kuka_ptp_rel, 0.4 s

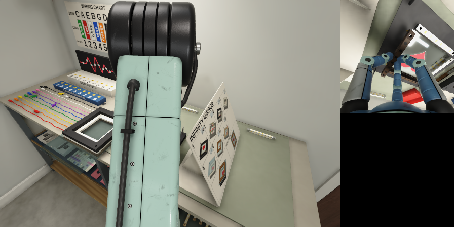R joints 7 26 99 1 47 -65, 487 -60 923, 0 0 -100, 53 85 0, 6, tips 0 -18 146, 5 4 146, -6 4 145. Torso joints 255. Base. Camera -11 -26 1445, 79 -7 -61, -7 -100 3

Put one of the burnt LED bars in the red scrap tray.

PTP_REL {A1 0.13, A2 -1.77, A3 -0.99, A4 -0.03, A5 2.78, A6 -0.07}
GRIP(3.5)
